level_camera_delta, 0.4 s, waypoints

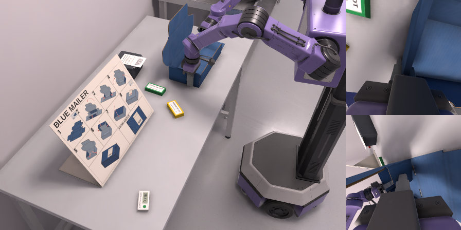R 118 1010 1469, -52 58 -63, 37 81 45, 0. L 80 1040 1229, -1 100 0, 41 0 91, 13. Base. Camera 1060, 0 72 70, 100 0 0

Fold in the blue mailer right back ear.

R475501476499516500500 L500500500500500500490 B500500500
